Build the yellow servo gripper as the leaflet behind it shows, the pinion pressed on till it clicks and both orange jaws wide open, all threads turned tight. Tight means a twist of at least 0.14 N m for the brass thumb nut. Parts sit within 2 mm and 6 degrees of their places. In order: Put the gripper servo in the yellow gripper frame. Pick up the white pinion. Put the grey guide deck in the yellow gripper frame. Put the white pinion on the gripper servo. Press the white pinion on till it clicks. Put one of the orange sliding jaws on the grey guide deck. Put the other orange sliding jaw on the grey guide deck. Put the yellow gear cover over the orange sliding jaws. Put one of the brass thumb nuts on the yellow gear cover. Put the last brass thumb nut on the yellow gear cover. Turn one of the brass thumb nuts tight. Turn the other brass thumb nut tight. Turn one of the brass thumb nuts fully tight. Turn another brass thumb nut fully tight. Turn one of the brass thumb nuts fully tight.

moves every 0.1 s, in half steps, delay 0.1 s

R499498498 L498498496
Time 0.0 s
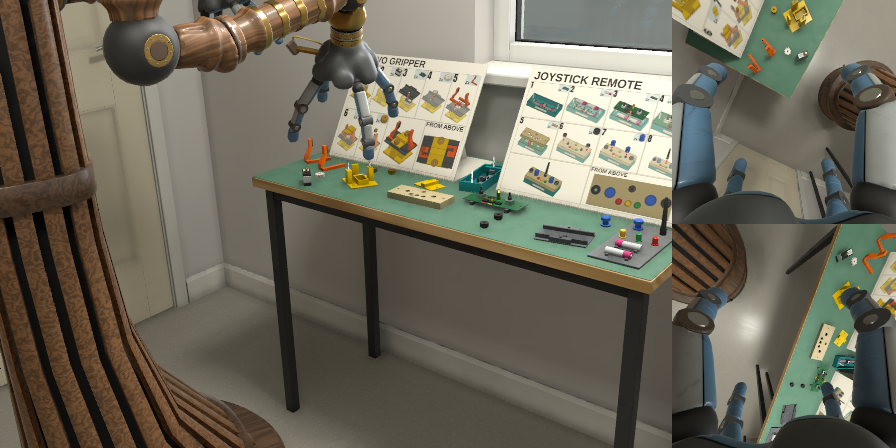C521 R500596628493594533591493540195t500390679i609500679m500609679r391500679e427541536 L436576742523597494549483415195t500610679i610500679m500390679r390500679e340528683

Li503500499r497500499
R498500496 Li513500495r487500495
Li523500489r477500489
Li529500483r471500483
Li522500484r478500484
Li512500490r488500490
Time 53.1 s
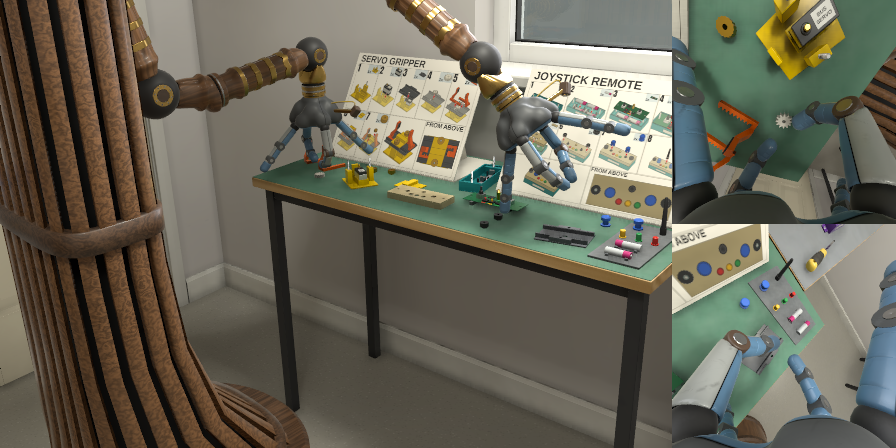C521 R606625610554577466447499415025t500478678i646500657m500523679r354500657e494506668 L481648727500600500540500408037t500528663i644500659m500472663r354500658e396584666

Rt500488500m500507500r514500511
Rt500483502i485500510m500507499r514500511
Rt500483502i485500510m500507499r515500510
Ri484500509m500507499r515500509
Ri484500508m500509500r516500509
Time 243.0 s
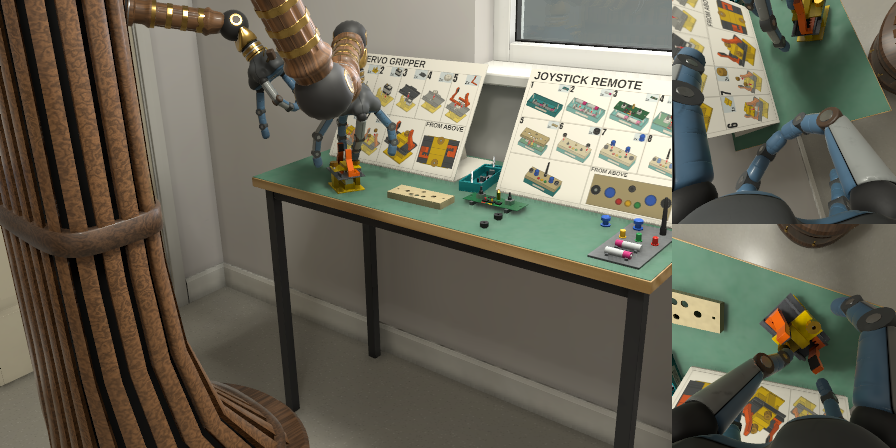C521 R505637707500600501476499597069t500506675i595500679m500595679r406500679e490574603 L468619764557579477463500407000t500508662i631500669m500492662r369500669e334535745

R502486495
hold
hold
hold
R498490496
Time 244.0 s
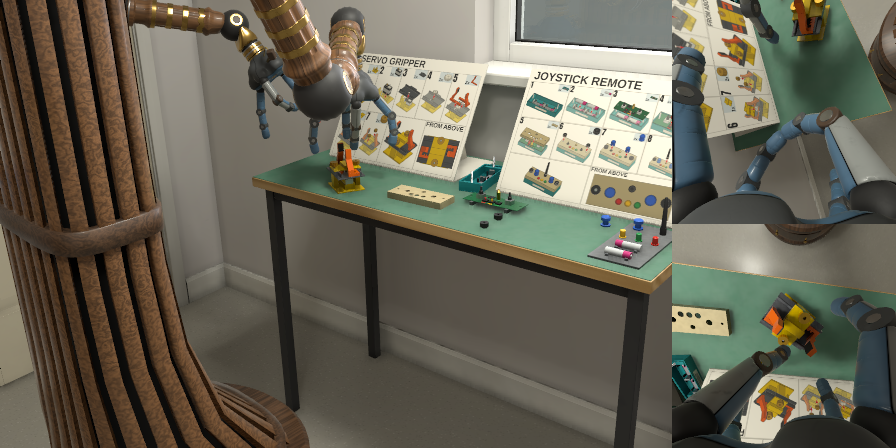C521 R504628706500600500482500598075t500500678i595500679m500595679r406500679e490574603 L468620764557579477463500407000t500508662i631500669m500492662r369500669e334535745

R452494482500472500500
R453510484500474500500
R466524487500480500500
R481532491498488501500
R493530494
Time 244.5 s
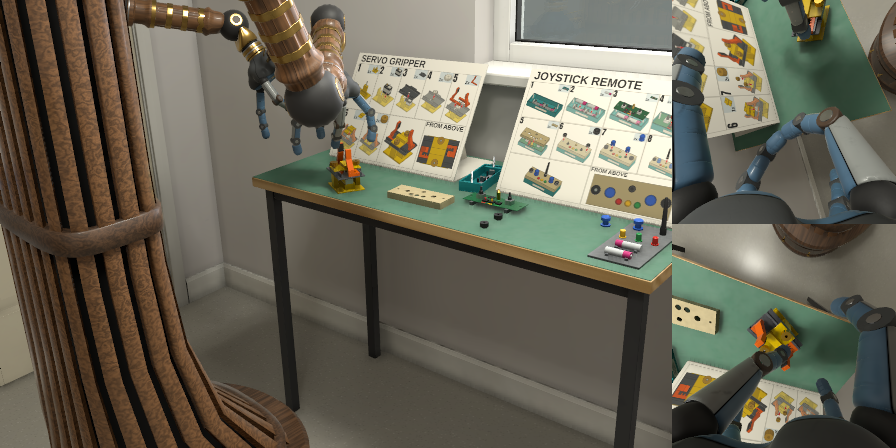C521 R492628703500600501460500592075t500500678i595500679m500595679r406500679e486577600 L468619764557579477463500407000t500508662i631500669m500492662r369500669e334535745

R498520496
R501510497
hold
hold
R498498496
hold
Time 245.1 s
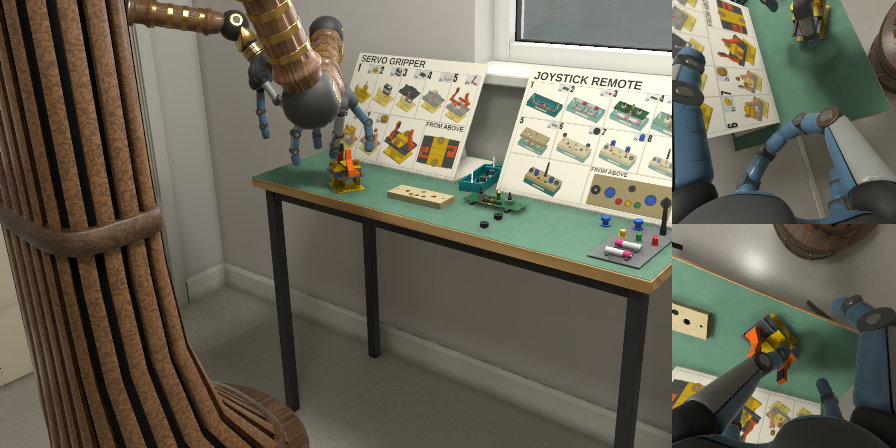C521 R491633703500600500459500591075t500500678i595500679m500595679r406500679e485577599 L468619764557579477463500407000t500508662i631500669m500492662r369500669e334535745

hold
hold
R501504497502498499500
R502510499
R501516497
R499518498500506500500
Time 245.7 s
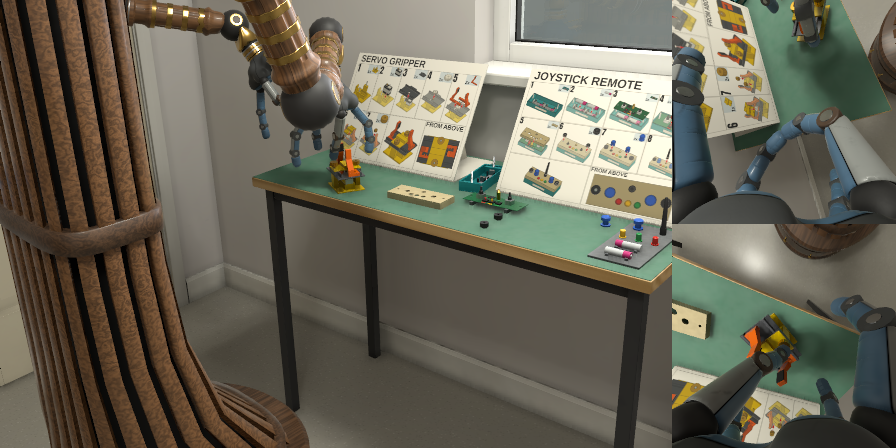C521 R491634703500600500458500591075t500500678i595500679m500595679r406500679e484578599 L468620764557579477463500407000t500508662i631500669m500492662r369500669e334535745

R499512498500542500500
R498512501500580500500
R498512501500596500500e484506503
R499510498502598499500e486506502
R499510498502598499500
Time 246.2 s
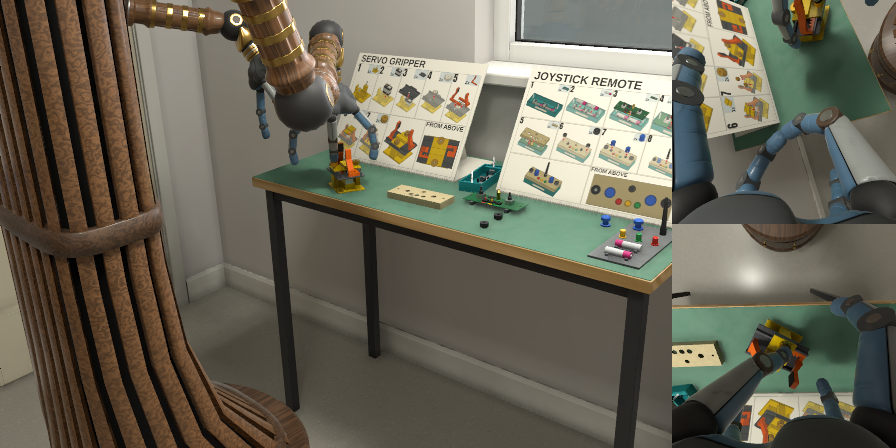C521 R491635703500600500507500600072t500503677i595500679m500595679r406500679e481578600 L468620764557579477463500407000t500508662i631500669m500492662r369500669e334535745

R499510498501600502500
R499510498501600502500
R499510498500598500500
R500510500502598499500
R500510500502598499500
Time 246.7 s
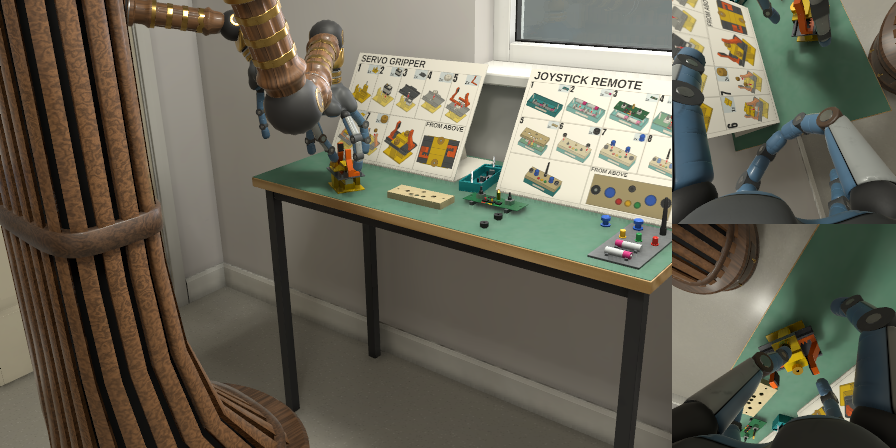C521 R491635702500600500586500552072t500503677i595500679m500595679r406500679e476580600 L468619764557579477463500407000t500508662i631500669m500492662r369500669e334535745

R500510500502598499500
R502510499502596499500
R502510499502596499500
R504510498500596500500
R504510498500594500500
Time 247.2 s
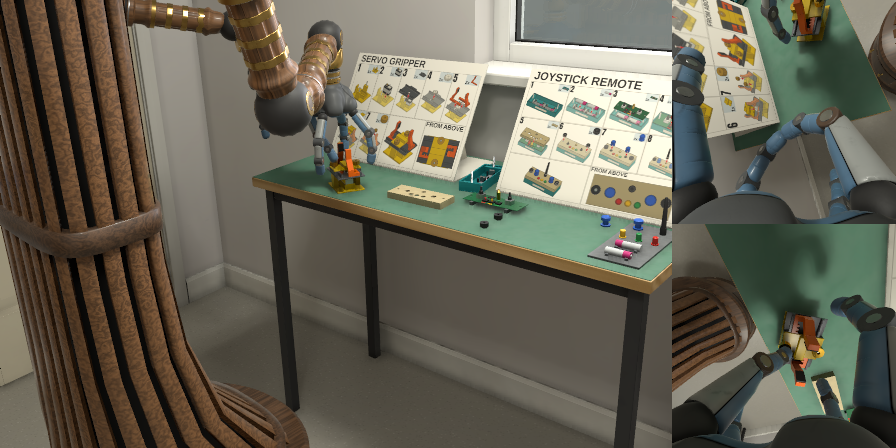C521 R491635703500600500592500462071t500504677i595500679m500595679r406500679e472580601 L468619764557579477463500407000t500508662i631500669m500492662r369500669e334535745

R504508498502594499500
R503508497502594499500e496500500
R503506497502586499500
R504496494500550500500
R502486495500506500500 Lt500499499
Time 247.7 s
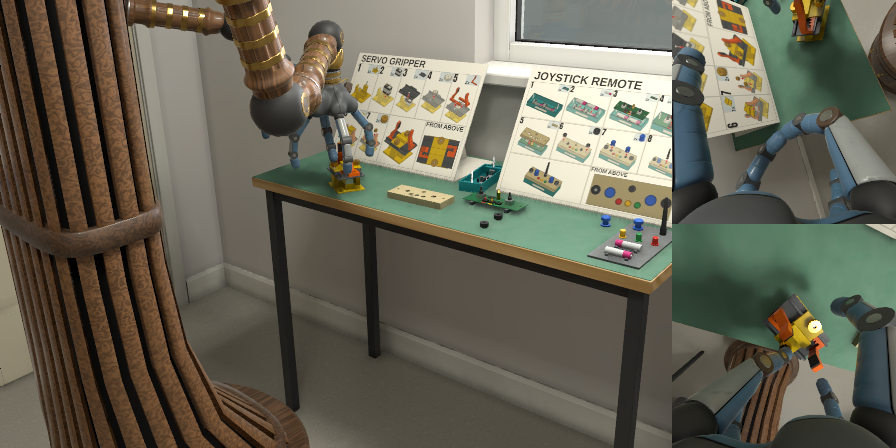C521 R491635703500600501529501404071t500504676i595500679m500595679r406500679e470581601 L468619764557579477463500407000t500508662i631500669m500492662r369500669e334535745

R501488497499458498500
R499494498499422498500
R499498498500408500500
R501498497500406500500
R501498497500406500500
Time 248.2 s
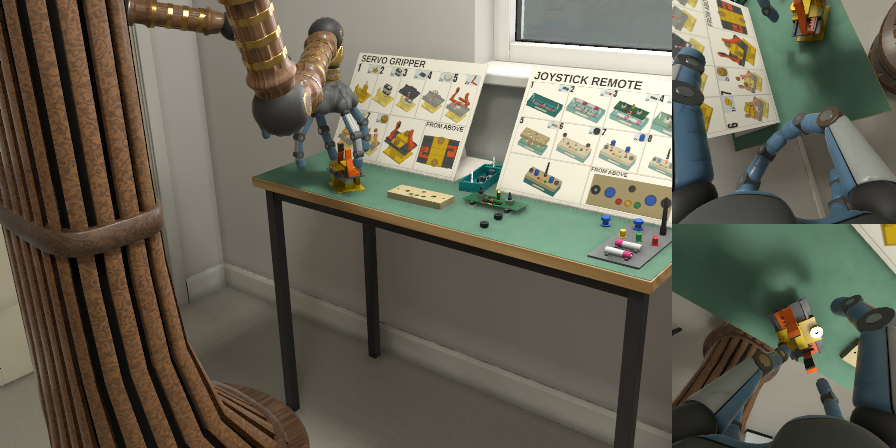C521 R491634703500600500567500426075t500500678i595500679m500595679r406500679e471580601 L468619764557579477463500407000t500508662i631500669m500492662r369500669e334535745

R499498498500404500500
R499498498500404500500
R499498498500404500500e522496501
R501498497500402500500
R503500497501402502500
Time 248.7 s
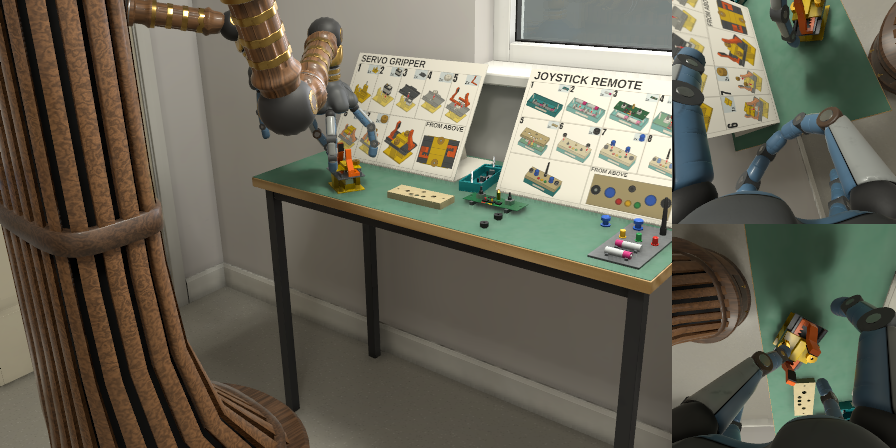C521 R491634703501600500599499510075t500500678i595500679m500595679r406500679e474580601 L468620764557579477463500407000t500508662i631500669m500492662r369500669e334535745

R498500496501404502500
R498498496500404500500
R499498498499404498500
R501498497499404498500
R501498497500404500500e529490502
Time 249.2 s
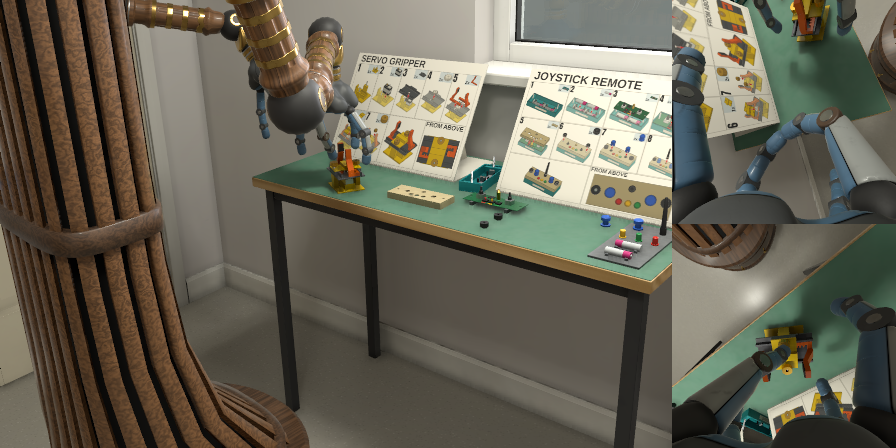C521 R491634703500600501549499587075t500500678i595500679m500595679r406500679e478579600 L468619764557579477463500407000t500508662i631500669m500492662r369500669e334535745

R501500497500402500500
R501500497498402501500
R499502498498420501500
R501512497500458500500
R498518496500504500500
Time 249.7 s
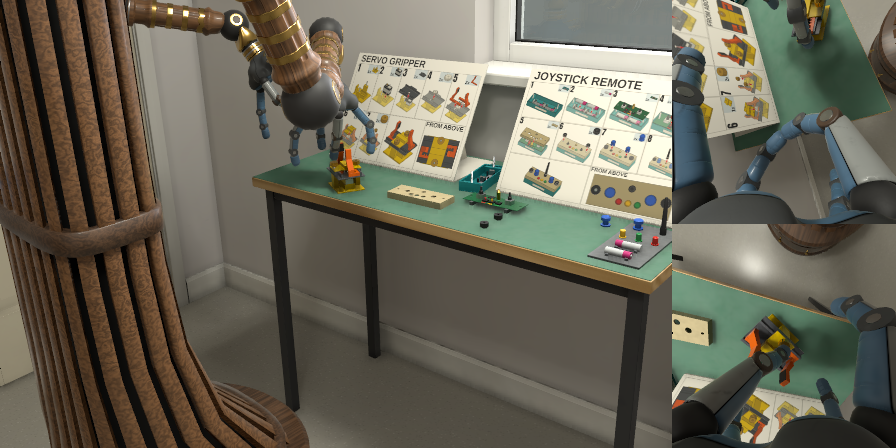C521 R491634703500600500462500593075t500500678i595500679m500595679r406500679e485577599 L468620764557579477463500407000t500508662i631500669m500492662r369500669e334535745

R498512496500556500500
R497510499503588501500
R497510499503598501500
R500510500500600500500
R500510500500600500500
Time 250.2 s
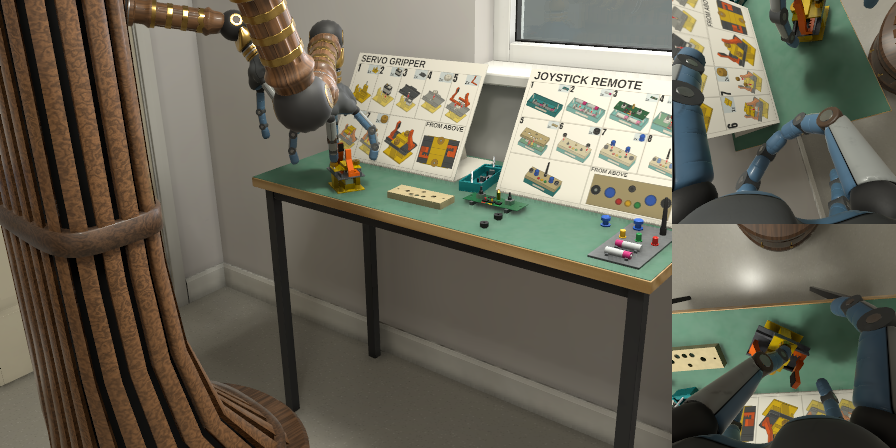C521 R491635702500600501512499599073t500502678i595500679m500595679r406500679e481579599 L468619764557579477463500407000t500508662i631500669m500492662r369500669e334535745

R499510498500600500500
R498510496500600500500e488504503
R498510496502600499500e489504500
R501508497503600501500
R501508497501600502500
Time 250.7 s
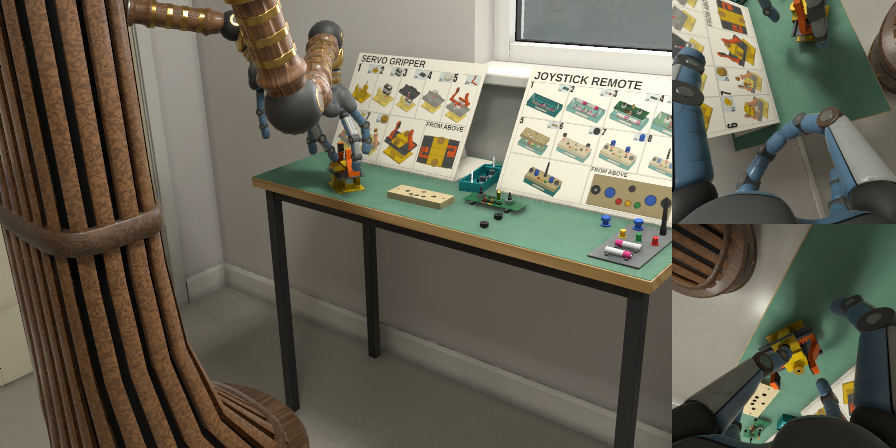C521 R491635703501600500588500547071t500504677i595500679m500595679r406500679e476580600 L468620764557579477463500407000t500508662i631500669m500492662r369500669e334535745

R499508498500600500500
R498508496500598500500
R500508496500596500500
R500508496500594500500
R499508494500594500500
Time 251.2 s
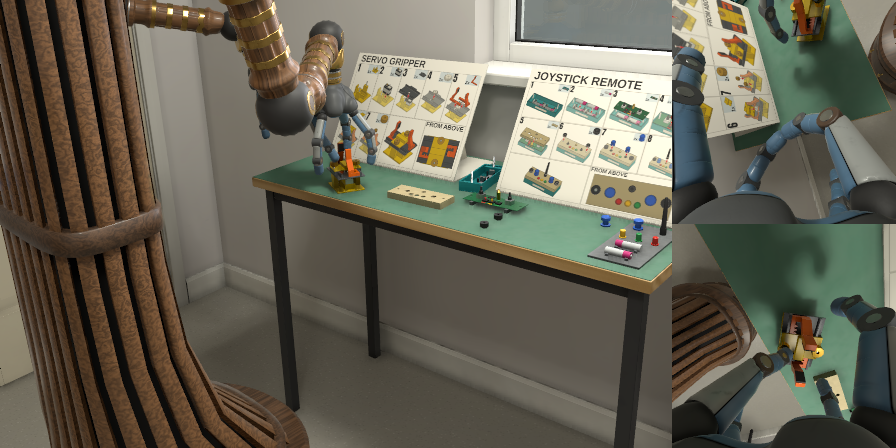C521 R491636703500600500590500457070t500505676i595500679m500595679r406500679e472580601 L468620764557579477463500407000t500508662i631500669m500492662r369500669e334535745

R499508494500596500500
R499508494500596500500
R499502494500578500500
R498490495500540500500
R498484496
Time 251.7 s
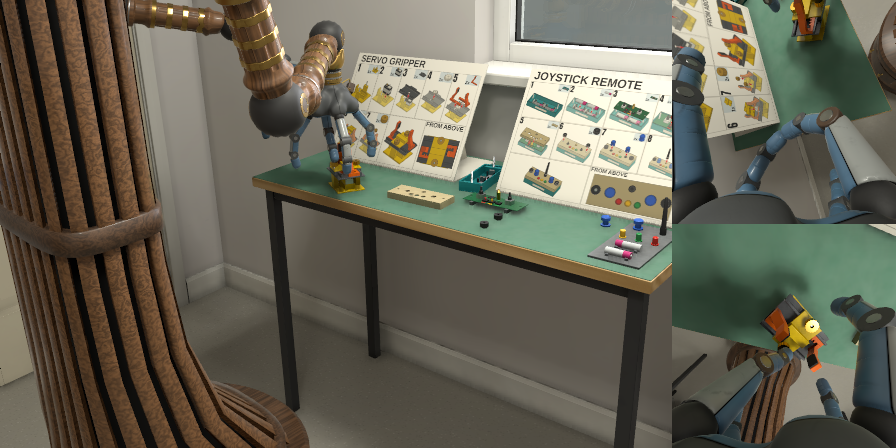C521 R492636703500600500527500404071t500504676i595500679m500595679r406500679e469581602 L468620764557579477463500407000t500508662i631500669m500492662r369500669e334535745

hold
hold
hold
R498500496500458500500
R498500496500416500500e518496501
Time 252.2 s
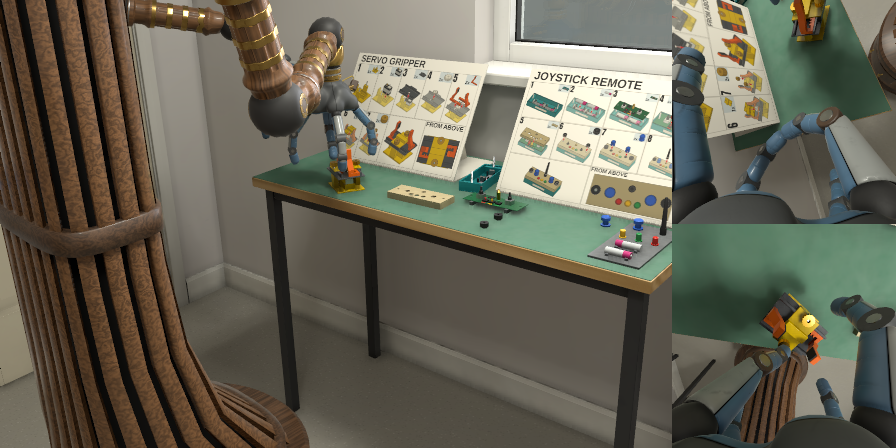C521 R491634703500600500522500403075t500500678i595500679m500595679r406500679e469581602 L468619764557579477463500407000t500508662i631500669m500492662r369500669e334535745

R501498497500406500500
R501498497500406500500
R499500498500406500500
R501498497500404500500
R499498498500402500500
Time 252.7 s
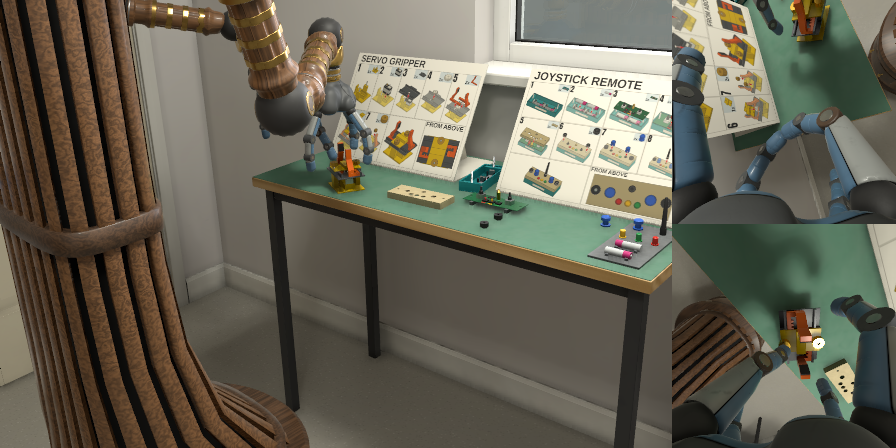C521 R491634703500600500589500455075t500500678i595501679m500595679r406500679e472580601 L468620764557579477463500407000t500508662i631500669m500492662r369500669e334535745

R501498497500404500500
R501498497500404500500
R499498498500404500500
R499500498500404500500e525494502
R501500497500402500500
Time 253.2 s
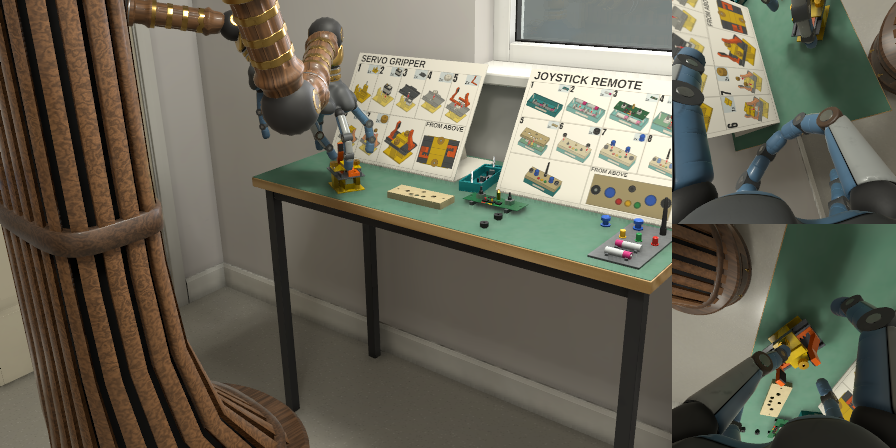C521 R491634703500600500589499546075t500500678i595501679m500595679r406500679e475580600 L468620764557579477463500407000t500508662i631500669m500492662r369500669e334535745

R501498497500402500500
R499498498500404500500
R498498496498404501500
R500498496498404501500
R501498497500404500500e531490501
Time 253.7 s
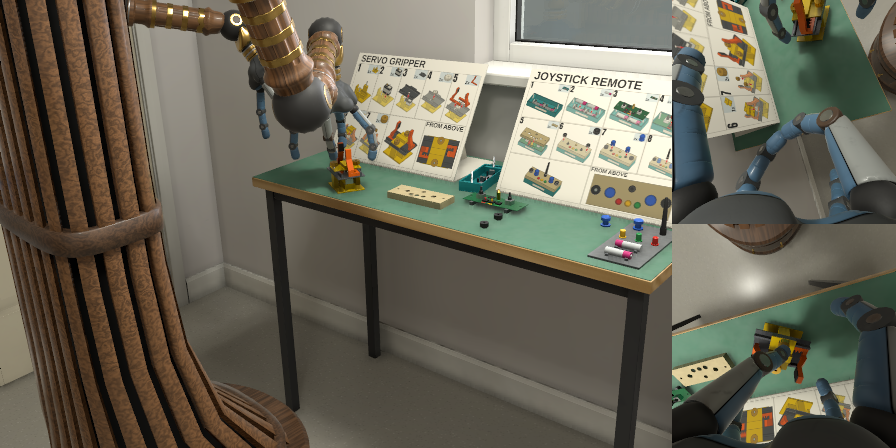C521 R491634703500600500513500599075t500500678i595501679m500595679r406500679e481579600 L468619764557579477463500407000t500508662i631500669m500492662r369500669e334535745

R499504498500418500500
R501514497500458500500
R498518496500506500500
R499512498500554500500
R500510500501588502500
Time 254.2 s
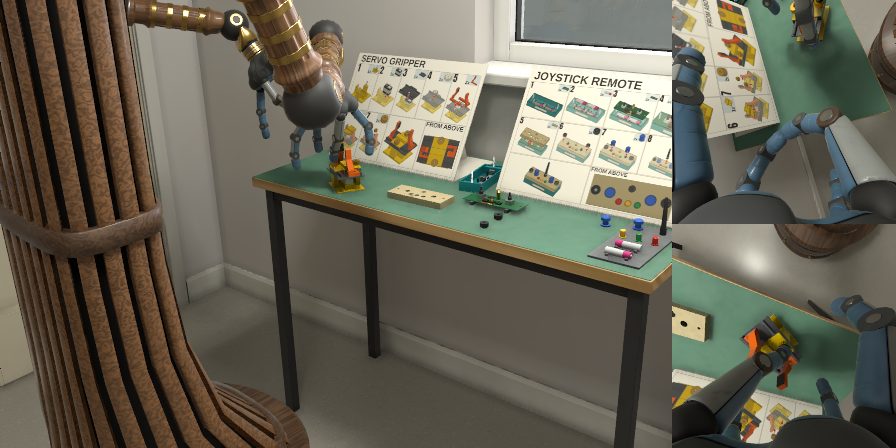C521 R491635702501600500462500593073t500502678i595501679m500595679r406500679e485578599 L468619764557579477463500407000t500508662i631500669m500492662r369500669e334535745

R500510500501600502500 Lt500498499
R499510498500600500500
R499510498502600499500
R498510496502600499500
R500510496500600500500 Lt500499499
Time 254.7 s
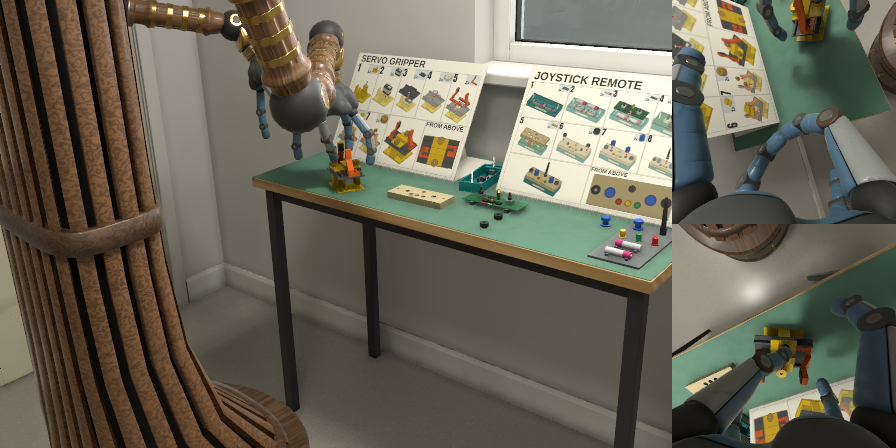C521 R491635703500600500549500587072t500503677i595501679m500595679r406500679e479579600 L468620764557579477463500407000t500508662i631500669m500492662r369500669e334535745

R501508497500600500500e492500506
R501508497500600500500e493500503
R500508496500600500500
R500510496500600500500
R500510496500600500500
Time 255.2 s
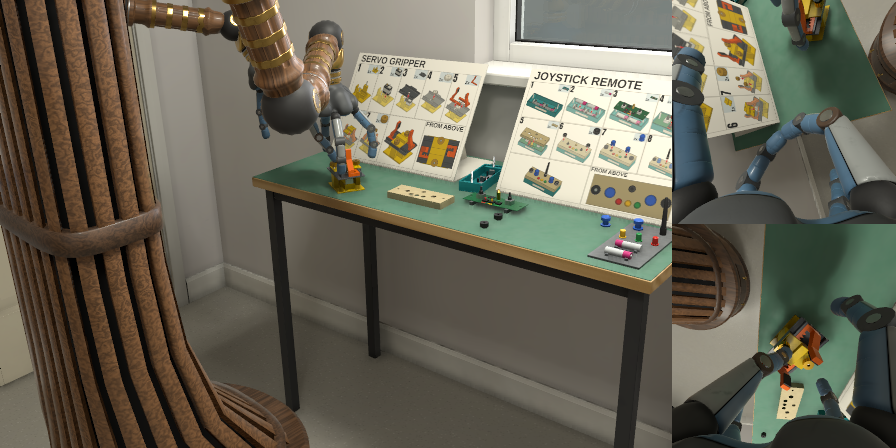C521 R491635703500600500599500511071t500503677i595501679m500595679r406500679e475580601 L468620764557579477463500407000t500508662i631500669m500492662r369500669e334535745

R500508496500598500500
R500508496500598500500
R500508496500596500500
R500508496500596500500
R500508496500596500500
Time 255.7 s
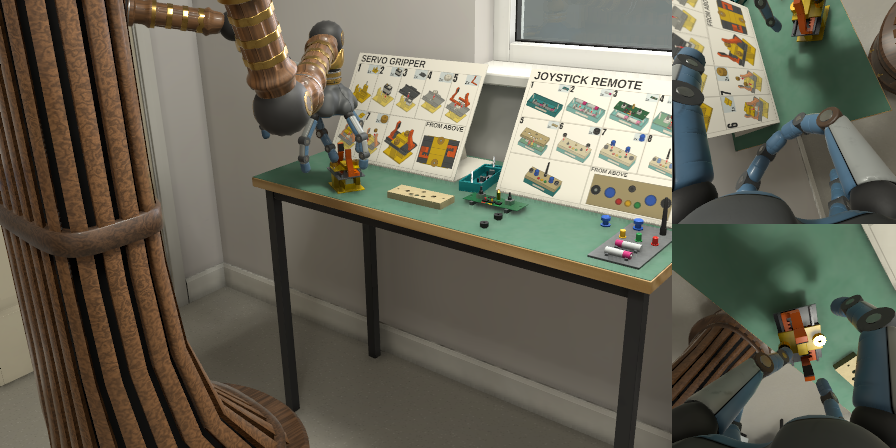C521 R491636703500600500568500426071t500504676i595501679m500595679r406500679e471580601 L468620764557579477463500407000t500508662i631500669m500492662r369500669e334535745

R499502494499574498500
R499490494499534498500
R500486496
R500490496500502500500
hold
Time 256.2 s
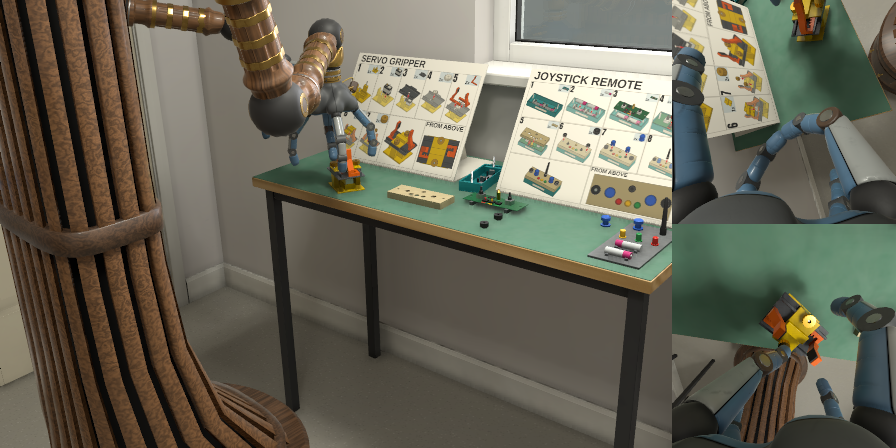C521 R491634703500600500522500403074t500500678i595501679m500595679r406500679e469581602 L468620764557579477463500407000t500508662i631500669m500492662r369500669e334535745

hold
hold
R500498500500458500500
R500500500501416502500e519496502
R502500499501406502500
